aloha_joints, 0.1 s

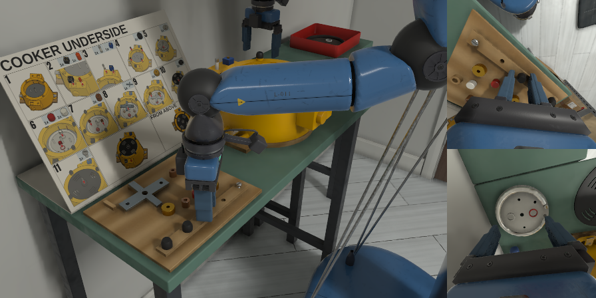R joints 14 22 64 0 -86 -92, 549 -335 74, 0 0 -100, -98 21 0, 94. L joints 22 -5 89 0 -84 -2, 378 334 23, 0 0 -100, -33 94 0, 30. Torso joints 785. Base. Camera 88 840 520, 38 -75 -54, -89 -45 0
[0.380, -0.080, 1.546, 0.001, -1.465, -0.039, 0.32, 0.250, 0.385, 1.110, 0.002, -1.496, -1.610, 1.00, 0.785, 0.000, 0.000, 0.000]

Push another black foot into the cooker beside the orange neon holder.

[0.380, -0.079, 1.540, 0.001, -1.459, -0.039, 0.32, 0.250, 0.385, 1.109, 0.002, -1.495, -1.610, 1.00, 0.785, 0.000, 0.000, 0.000]
